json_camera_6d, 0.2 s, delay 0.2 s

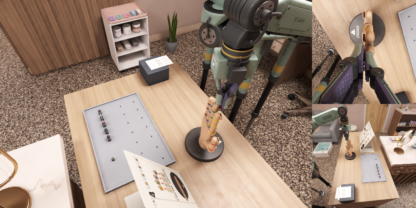R 179 -13 548, 4 67 74, -100 3 3, 1. Base. Camera 658, -3 -67 -74
{"arm": {"position": [0.179, -0.013, 0.548], "rotation": [0.002, 0.742, -0.671, -0.999, 0.027, 0.027], "gripper": 0.001}, "base": [0.000, 0.000, 0.000]}

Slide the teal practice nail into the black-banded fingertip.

{"arm": {"position": [0.179, -0.013, 0.548], "rotation": [0.002, 0.741, -0.671, -0.999, 0.027, 0.027], "gripper": 0.015}, "base": [0.000, 0.000, 0.000]}
